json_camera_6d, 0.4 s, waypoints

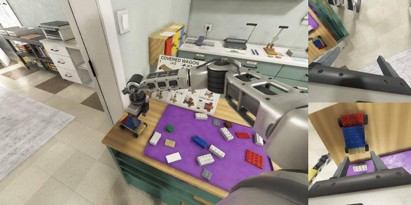R -69 83 600, -1 73 68, 44 -61 66, 61. L -395 41 159, 0 74 67, -91 27 -30, 110. Base. Head -24 42. Camera 560, 0 -74 -67
{"right": {"position": [-0.069, 0.083, 0.600], "rotation": [-0.896, -0.305, 0.323, 0.444, -0.606, 0.660], "gripper": 0.061}, "left": {"position": [-0.395, 0.041, 0.159], "rotation": [0.407, 0.613, -0.678, -0.914, 0.273, -0.301], "gripper": 0.110}, "base": [0.000, 0.000, 0.000], "head": [-0.417, 0.735]}

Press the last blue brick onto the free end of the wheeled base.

{"right": {"position": [0.038, 0.108, 0.585], "rotation": [-1.000, -0.009, 0.000, 0.006, -0.669, 0.743], "gripper": 0.061}, "left": {"position": [-0.395, 0.042, 0.160], "rotation": [0.406, 0.613, -0.678, -0.914, 0.273, -0.302], "gripper": 0.110}, "base": [0.000, 0.000, 0.000], "head": [-0.417, 0.734]}
